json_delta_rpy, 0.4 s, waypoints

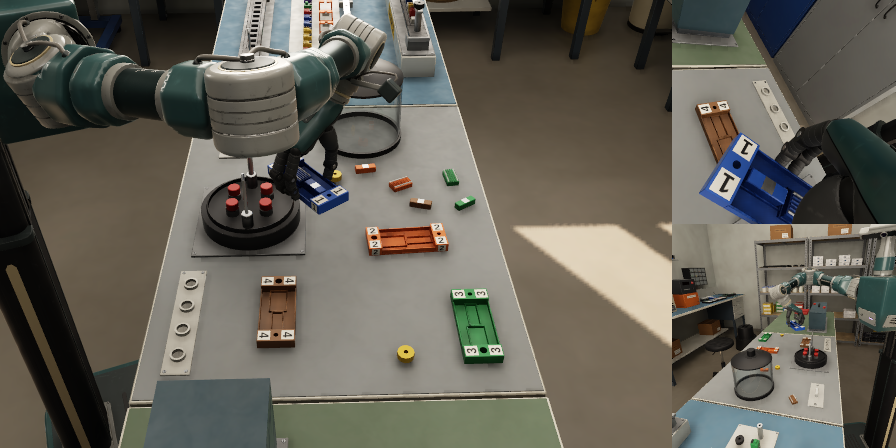R 390 -253 175, 1 0 -100, -96 -27 -1, 53, tips 15 13 124, 24 81 125, 6 81 125, -10 41 57, -21 41 52. Base. Camera 106 -1089 832, 28 71 -65, 93 -37 0

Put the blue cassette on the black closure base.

{"arm": {"position": {"x": -52.4, "y": 109.8, "z": 4.6}, "rotation": {"roll": 0.2, "pitch": 0.8, "yaw": -27.8}, "grip": 0.39, "thumb": {"thumb_x": 1.0, "thumb_y": 22.2, "thumb_z": -3.3}, "index": {"index_x": -1.0, "index_y": -11.3, "index_z": -1.1}, "middle": {"middle_x": -0.3, "middle_y": -11.2, "middle_z": -2.2}, "ring": {"ring_x": -0.4, "ring_y": 1.3, "ring_z": -1.1}, "little": {"little_x": 0.1, "little_y": 0.8, "little_z": -1.1}}, "base": {"forward": -0.5, "left": 0.5, "turn_left": 0.0}}
